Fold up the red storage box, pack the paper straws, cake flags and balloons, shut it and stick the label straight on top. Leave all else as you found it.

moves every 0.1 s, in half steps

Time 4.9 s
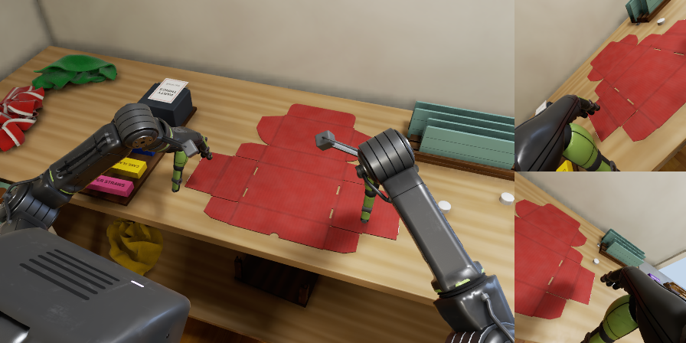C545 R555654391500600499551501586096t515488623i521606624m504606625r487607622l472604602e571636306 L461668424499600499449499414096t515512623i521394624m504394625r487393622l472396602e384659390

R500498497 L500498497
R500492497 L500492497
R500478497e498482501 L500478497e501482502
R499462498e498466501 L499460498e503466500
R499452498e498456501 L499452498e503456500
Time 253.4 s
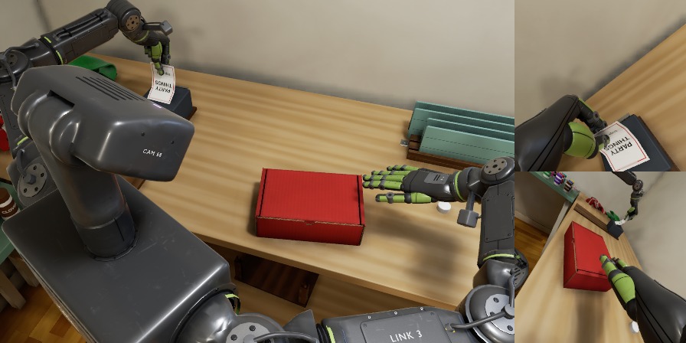C545 R576678400486598510422483560029t555604574i526644596m504654602r483644599l460623585e573633316 L430661521497600494467493406000t515461624i524451625m506450625r491460559l479460554e372617443

L488460467494500502500r499499498l500499498
L489460466496500501500
L491458472497500502500
L494458479t503482493r500499499l500499499
L499460488
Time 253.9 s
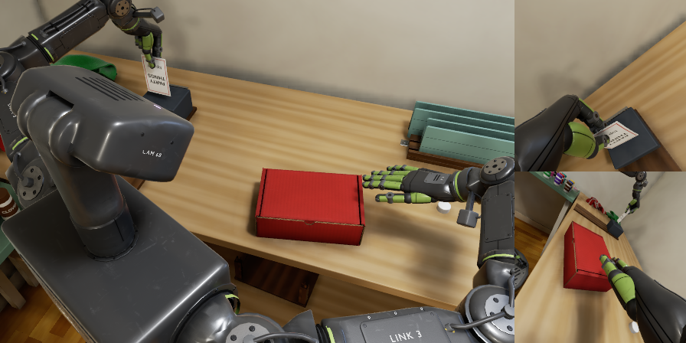C545 R575678400486598510422483560029t555604574i526644596m504654602r483644599l460623585e573633316 L427651514496599490467489406000t515461624i524451625m506450625r490459557l478459552e369617441

L498466494
L500480497r500498499
L500490497
hold
hold
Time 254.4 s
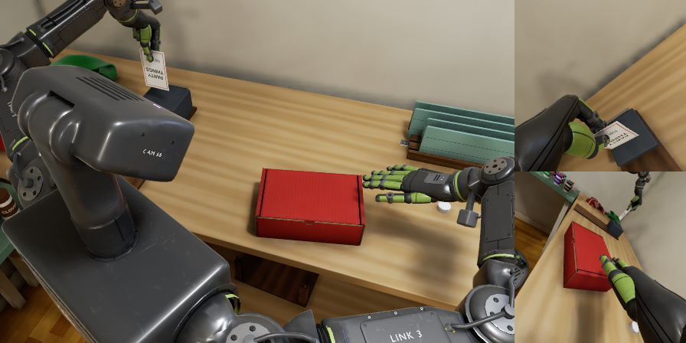C545 R575678400486598510422483560029t555604574i526644596m504654602r483644599l460623585e573633316 L427646513495599490467489406000t515461624i524451625m506450625r490457556l478458551e370615442

hold
hold
hold
L501496494
hold
hold
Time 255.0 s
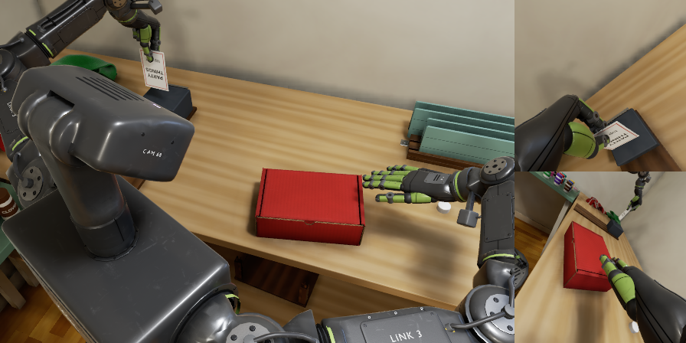C545 R575678400486598510422483560029t555604574i526644596m504654602r483644599l460623585e573633316 L427646513495599490467489406000t515461624i524451625m506450625r490457556l478458551e370615441

L500498497
hold
L509498488
L524498475
L544500455497498500500e502492499
L564502435497496500500e510484503
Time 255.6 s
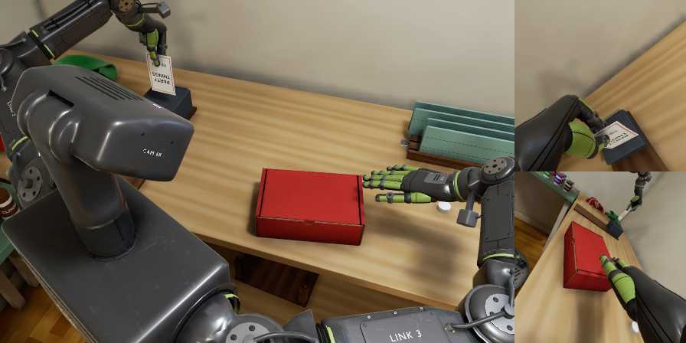C545 R575678400486598510422483560029t555604574i526644596m504654602r483644599l460623585e573633316 L434647507496599489468488406000t515461624i524451625m506450625r490457556l478458551e370615441

L579502422498494501500
L584504415498494501500
L582504416496494501500
L582504416496496501500e541468515
L582504416497496500500e548462514
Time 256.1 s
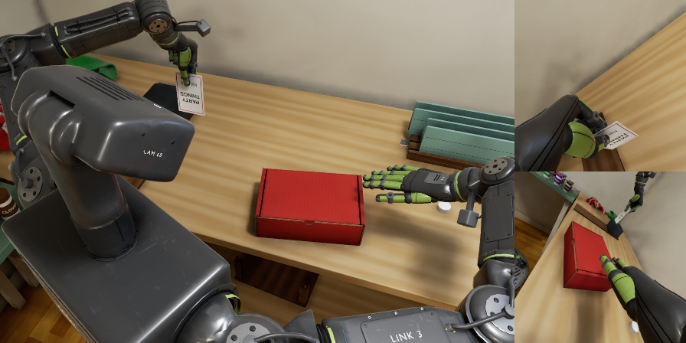C545 R576678400486598510422483560029t555604574i526644596m504654602r483644599l460623585e573633316 L456649485495599487473486405000t515461624i524451625m506450625r490457556l478458551e377609444

L582504416497494500500e558460514
L580506420496494501500e565462514
L577504423497496500500e568464511
L571502427497496500500
L566502431497496500500t504481493
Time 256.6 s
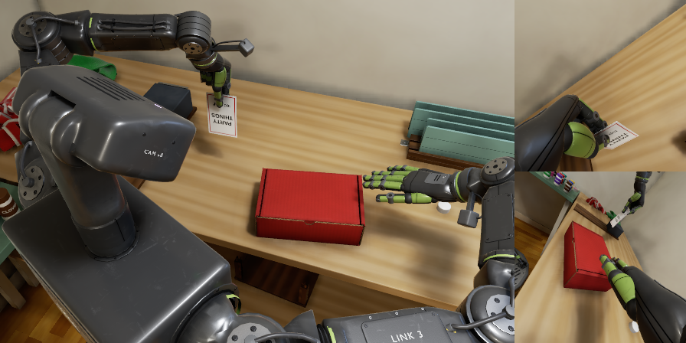C545 R576678399486598510422483560029t555604574i526644596m504654602r483644599l460623585e573633316 L477650465495599485477484404000t515461624i524451625m506450625r490457556l478458551e394599448

L564504435497496500500
L563502438497496500500e573472498
L561502437497496500500e575472494
L561502437498496501500e576476491
L562504436497496500500e579482489
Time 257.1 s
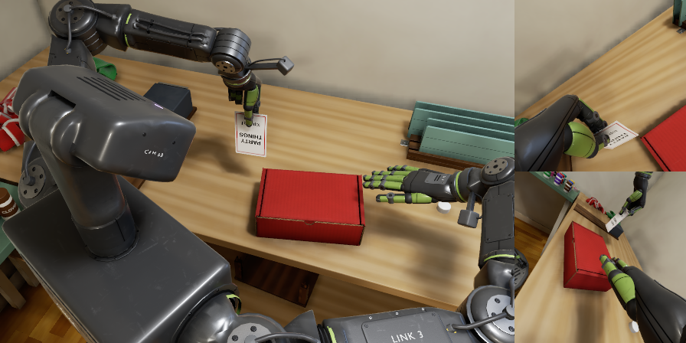C545 R576678399486598510422482560029t555604574i526644596m504654602r483644599l460623585e573633316 L495652448495598483481482403000t516461624i524451625m506450625r490457556l478458551e414592447

L562502436497496500500e579486486
L561502437497496500500e580486480
L561504437
L562504436499496498500
L561502437497496500500
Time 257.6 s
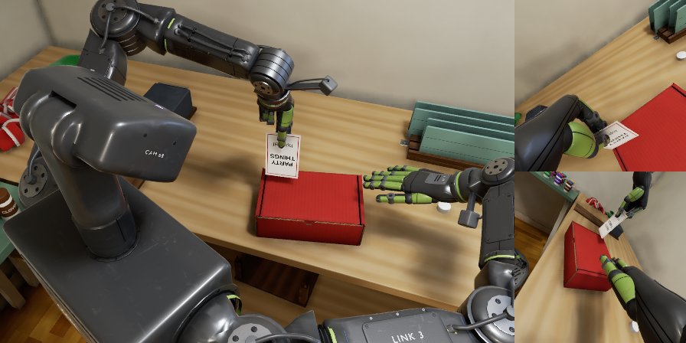C545 R576678399486598510422482560029t555604574i526644596m504654602r483644599l460623585e573633316 L512653431496598481485481403000t516461624i524451625m506450625r490457556l478458551e435588442

L559502439497496500500
L557502440497496500500
L551504447e564500462
L539502459499498498500
L521498474
